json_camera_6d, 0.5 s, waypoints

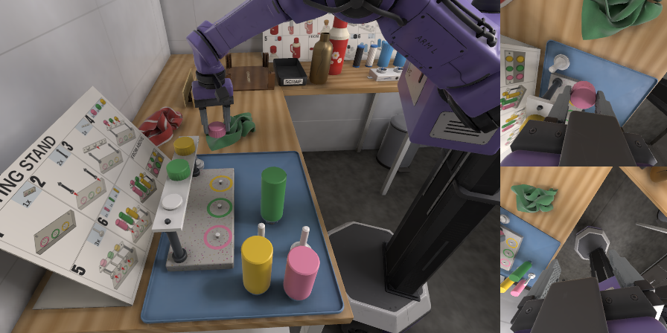R 200 -438 730, 1 76 65, 67 -49 55, 94. L -91 -109 702, 0 75 66, 98 -13 14, 47. Camera 529, -1 -76 -66
{"right": {"position": [0.200, -0.438, 0.730], "rotation": [-0.739, -0.434, 0.515, 0.673, -0.489, 0.554], "gripper": 0.094}, "left": {"position": [-0.091, -0.109, 0.702], "rotation": [-0.188, -0.649, 0.737, 0.982, -0.128, 0.138], "gripper": 0.047}}

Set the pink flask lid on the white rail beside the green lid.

{"right": {"position": [0.200, -0.438, 0.729], "rotation": [-0.739, -0.434, 0.515, 0.673, -0.489, 0.554], "gripper": 0.094}, "left": {"position": [-0.117, -0.080, 0.577], "rotation": [-0.521, -0.552, 0.651, 0.854, -0.348, 0.387], "gripper": 0.037}}
